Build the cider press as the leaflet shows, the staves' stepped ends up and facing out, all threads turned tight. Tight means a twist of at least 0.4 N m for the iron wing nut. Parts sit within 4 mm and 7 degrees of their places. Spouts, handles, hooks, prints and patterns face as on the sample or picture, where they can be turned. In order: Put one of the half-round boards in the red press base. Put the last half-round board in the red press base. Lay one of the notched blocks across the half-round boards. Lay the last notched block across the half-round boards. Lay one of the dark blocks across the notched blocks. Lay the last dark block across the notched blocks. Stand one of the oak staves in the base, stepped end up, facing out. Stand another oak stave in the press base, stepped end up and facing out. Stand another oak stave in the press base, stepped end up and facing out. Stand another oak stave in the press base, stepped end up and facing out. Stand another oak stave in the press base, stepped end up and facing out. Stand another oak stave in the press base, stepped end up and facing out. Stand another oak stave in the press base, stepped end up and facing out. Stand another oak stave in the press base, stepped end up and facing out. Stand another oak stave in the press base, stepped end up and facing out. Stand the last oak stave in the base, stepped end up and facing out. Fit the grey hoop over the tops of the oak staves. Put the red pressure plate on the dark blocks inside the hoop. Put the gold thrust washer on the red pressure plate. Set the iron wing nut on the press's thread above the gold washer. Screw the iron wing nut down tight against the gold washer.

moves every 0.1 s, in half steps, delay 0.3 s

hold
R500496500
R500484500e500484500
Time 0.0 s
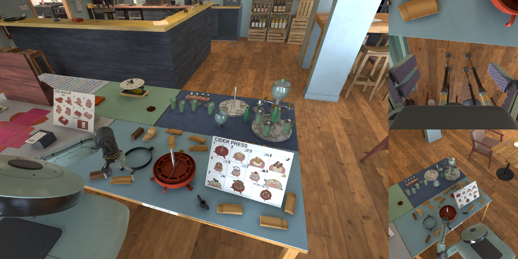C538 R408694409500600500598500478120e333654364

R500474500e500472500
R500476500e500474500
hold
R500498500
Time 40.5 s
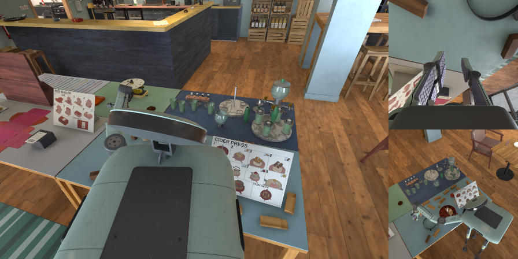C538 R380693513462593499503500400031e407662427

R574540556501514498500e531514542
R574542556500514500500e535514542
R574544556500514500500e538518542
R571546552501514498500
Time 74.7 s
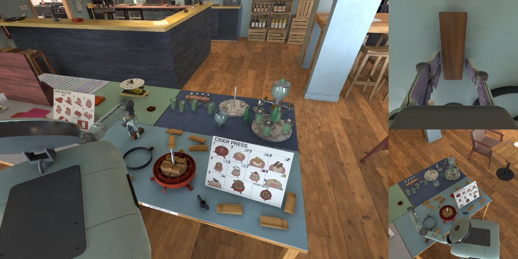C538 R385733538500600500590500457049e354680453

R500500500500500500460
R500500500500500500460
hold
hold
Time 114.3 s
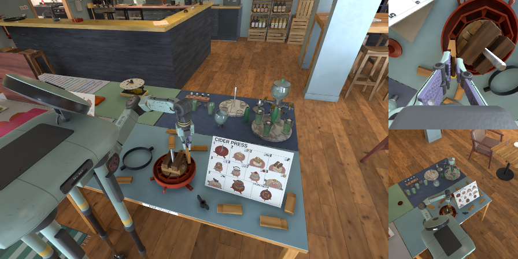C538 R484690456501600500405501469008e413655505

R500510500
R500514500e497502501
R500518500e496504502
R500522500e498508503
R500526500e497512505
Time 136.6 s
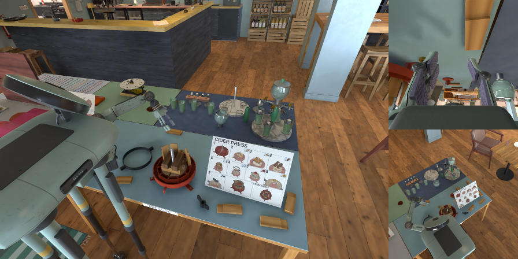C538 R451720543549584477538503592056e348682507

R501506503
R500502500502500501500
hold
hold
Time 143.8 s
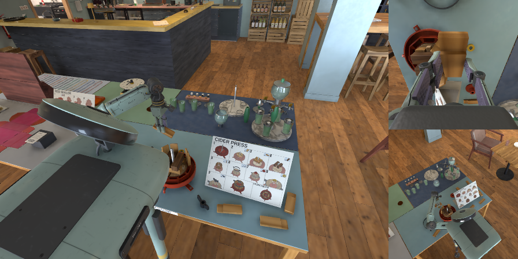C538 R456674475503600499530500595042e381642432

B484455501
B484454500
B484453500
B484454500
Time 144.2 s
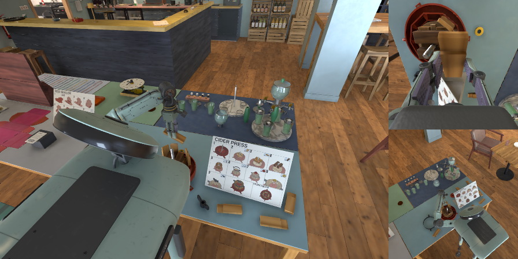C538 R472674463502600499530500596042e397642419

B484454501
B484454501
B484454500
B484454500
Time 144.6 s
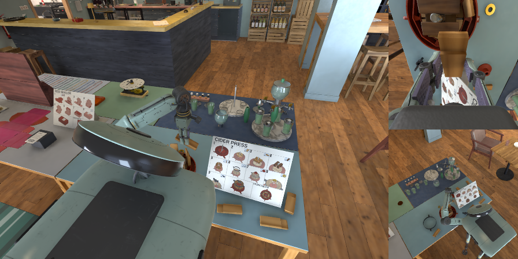C538 R489674450502600499530500596042e414642406

B485455500
B485455501
B485456501
B484456500
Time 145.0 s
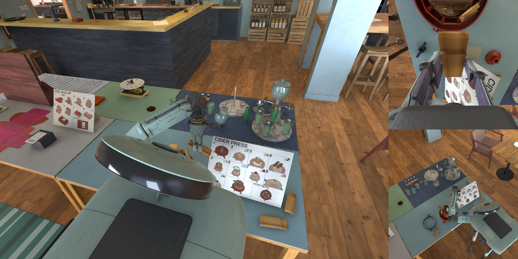C538 R506674437502600499529500596042e431642393

B485457500
B485457501
B486459501
B486459500
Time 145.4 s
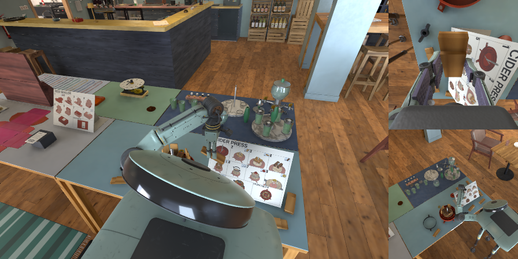C538 R522674424503600499529500596042e447642381

B487462500
B487463500
B487463501
B488464501
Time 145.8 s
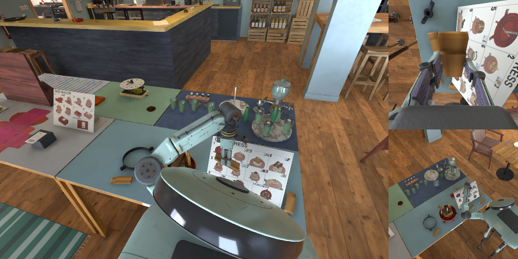C538 R537674413502600499529500596042e462642369

B488467500
B489468500
B490470500
B490471500
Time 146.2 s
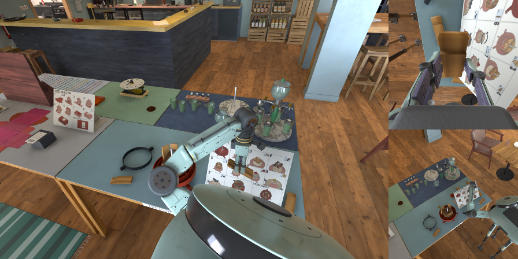C538 R550674403502600499529500596042e475642359

B490473500
B491474501
B492476501
B493479500
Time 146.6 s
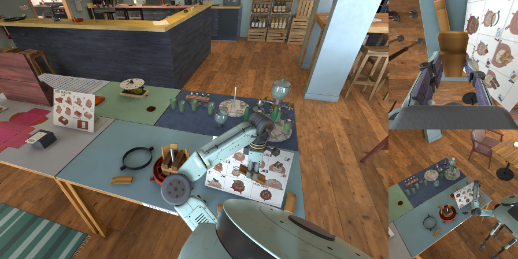C538 R560674395502600499529500596042e486642351

B493481500
B494483500
B495484500
B496487500
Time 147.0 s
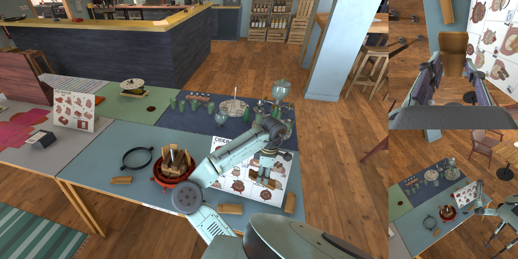C538 R568674389502600499529500596042e494642345

B496489500
B497491500
B497493500
B498496500
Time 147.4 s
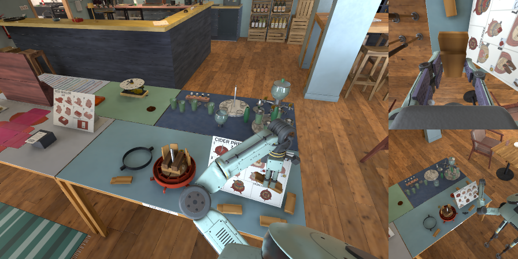C538 R573674386502600499529500596042e499642341

hold
hold
hold
hold
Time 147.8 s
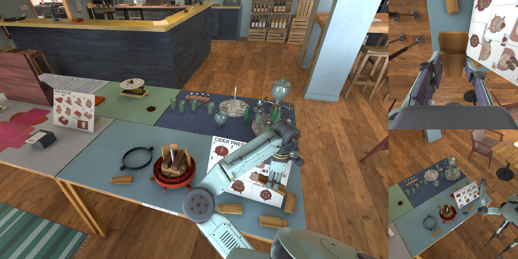C538 R575674384502600499529500596042e500642340

R496502502
R479510515503500507500
R457520533508500514500
R437526546511500521500
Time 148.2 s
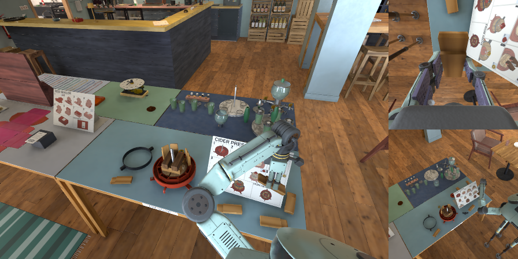C538 R574674384502600499529500596042e500642340

R426530554512500523500
R419532561512500526500e495498490
R419530561511500528500e498494492
R418526558512500531500e500494496
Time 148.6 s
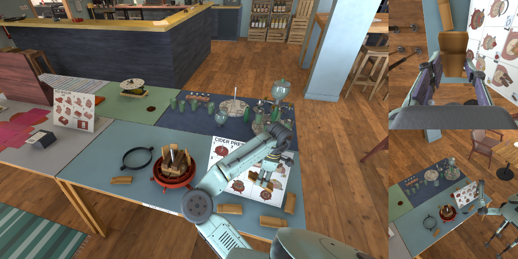C538 R562679393489599506529498596042e498643339

R417524560512500531500e498506503
R417522560512500531500e497516510
R415522563511500532500e499520513
R417520560509500531500e501512510
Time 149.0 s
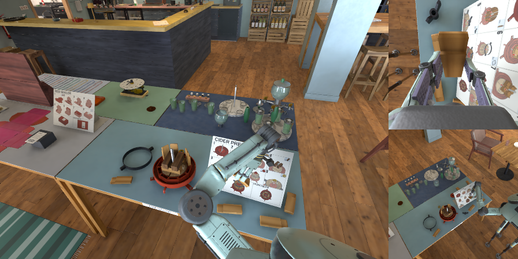C538 R544685406468594513530497595042e498643338

R415518561509500531500e505504510
R415518561510500534500e505500508
R417520557510500534500e507502509
R417520557511500532500e505506510
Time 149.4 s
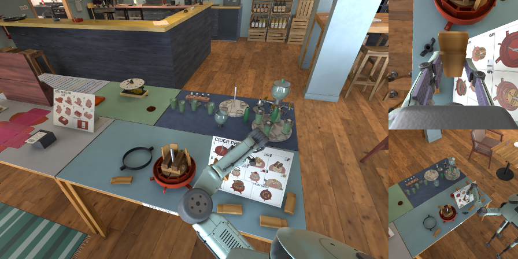C538 R525690420447583518530498595042e498646341

R417522557511502532500e506510513
R413526555510502534500e506514517
R418528551508500533500e507520520
R431528540509500528500e504520516
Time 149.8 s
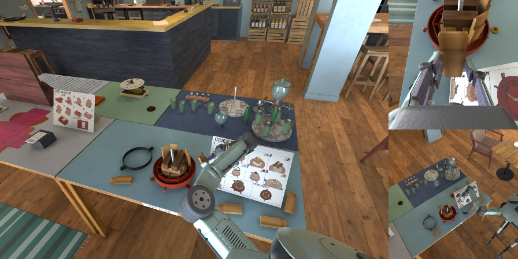C538 R506695432429566523530499595042e499648343

R446528528507502523500
R470516515505502515500
R492506505
hold
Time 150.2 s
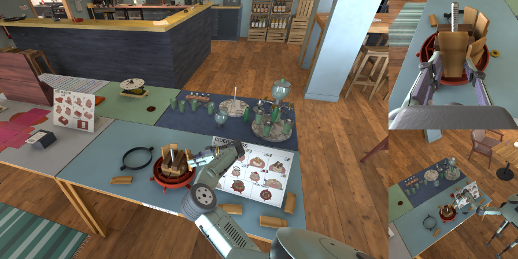C538 R491701441417549526530500595042e500652347

hold
R500504500
R500510500
R500516500
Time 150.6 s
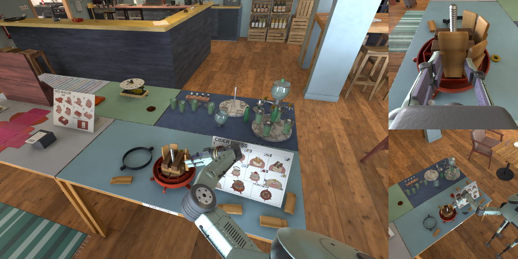C538 R490702441416546527530500595042e500653347

R500518500
R500522500
R500526500
R500526500e500508504
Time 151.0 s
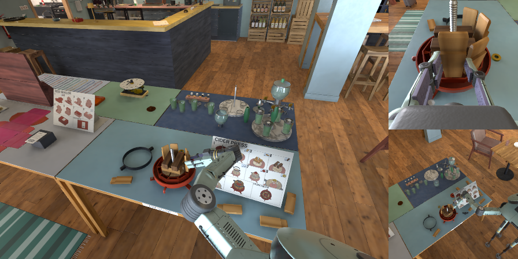C538 R490705441416546527530500595042e500654348

R500524500e501506503
R500514500
hold
hold
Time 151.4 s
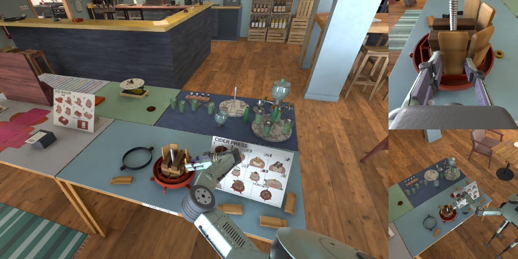C538 R490710441416546527530500595042e500657349

R500500500498500499510
R500502500498500499505
hold
hold
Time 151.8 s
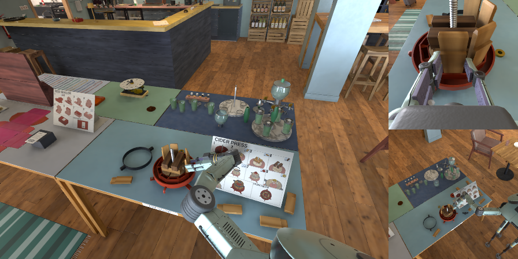C538 R490711441416547527530501595043e500657349

R511492497
R527480490501500498500
R532468486498500492500
R519462484493500480500
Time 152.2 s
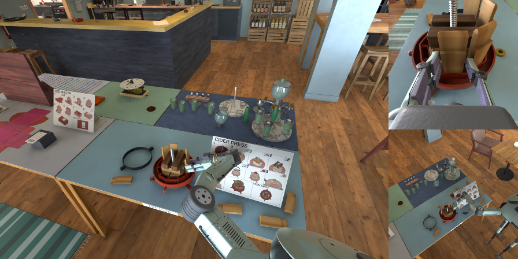C538 R491710441416547526530501595047e500657349

R511460481490500471500e486474473
R506464478490500466500e485476470
R508464479490500466500
R507464476487500467500
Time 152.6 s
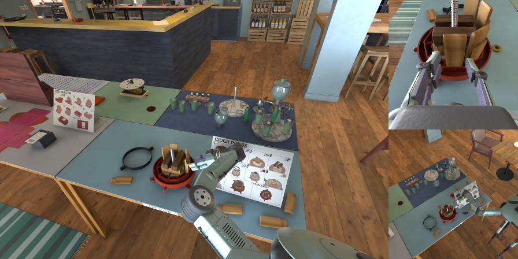C538 R496703437423559525531500595047e498652345

R510468476487500467500
R513476475490500466500
R514484476490500466509
R512490477487498467500e488506488
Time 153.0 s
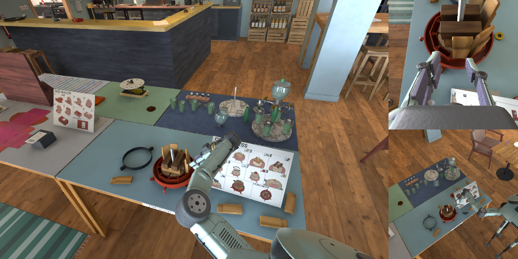C538 R498695432441578519531500595047e495650339

R513496478487500467500e489508491
R514502476488500465500e486516492
R511506478490498471500e488518493
R510506483491500476500e490516494
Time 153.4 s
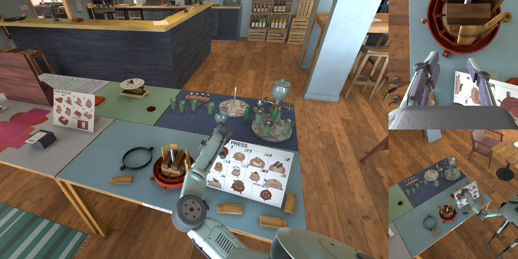C538 R501692427463592512531500595056e492651336

R507506488494500483500
hold
hold
R500500500
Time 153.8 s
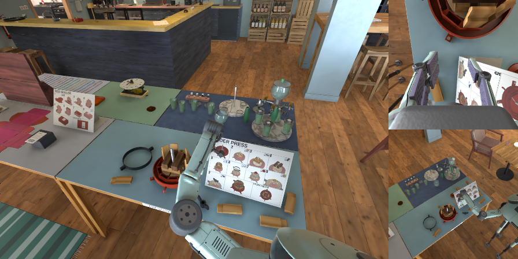C538 R503694423481598506531500595056e490655335

hold
R501498503
R506492513504500500500
R515478530514502499500
R525458548524504496500
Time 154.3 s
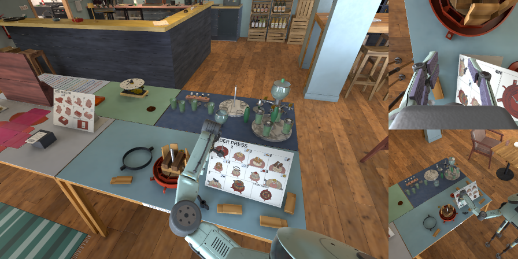C538 R503694423481598506530500595056e490655335

R537438567534506495500
R547416584542506492500
R560390599550506490500e524494526
R569364602559508487500e525498532
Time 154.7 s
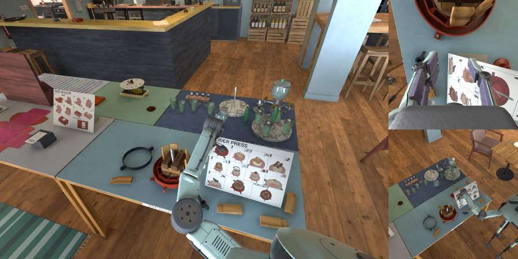C538 R508685433484596522533484593056e492654338

R576334602567510482500e526498530
R579304594573510479500e532494533
R578278580578508475500e534494532
R573262558580510468500e536496533
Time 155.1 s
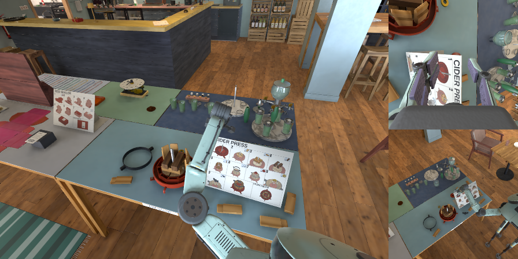C538 R523656455495580560534445576056e498653345

R562238537584510462500e540496534
R539236512584508457500e540498534
R515236486584508453500e544500536
R487258464578506451500e544502531
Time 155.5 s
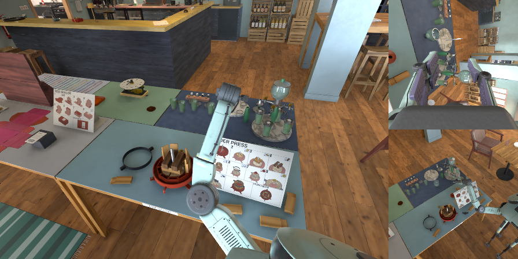C538 R538606468514534593520407531056e507650352

R459282452576504448500e548504533
R435308445572504445500e550506533
R415350447565502446500e550506530
R400384454561500445500e552506529
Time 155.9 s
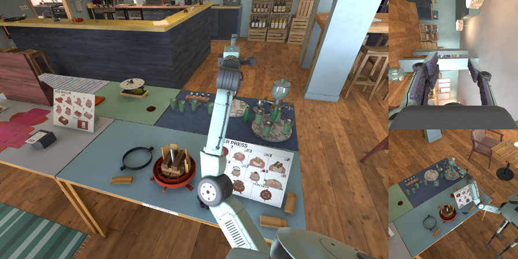C538 R537553462520472594485405474056e518648359

R397426466552500448500e554508527
R396460479546500446500e556508527
R405494495540498449500
R422518509531496456500
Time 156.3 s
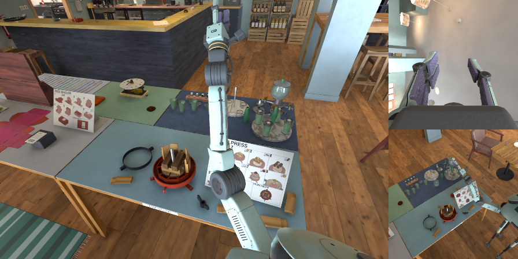C538 R514526451499428569449441437056e528648365

R437534520526496460500
R453542523522498464500
R469550528520498467500
R481552531515498472500
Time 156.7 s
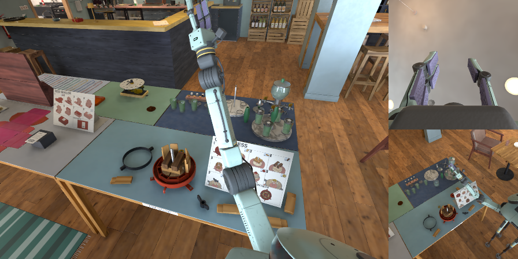C538 R500529453476419553437471428056e538650369

R491550530512498477500e540500508
R499542525509500482500
R505536522507500485500
R502528515504500489500
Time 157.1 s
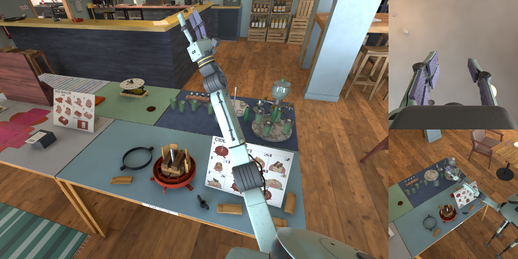C538 R495540459459420544434493425056e546651371

R503518511502500492500
R502508504
hold
R500500500
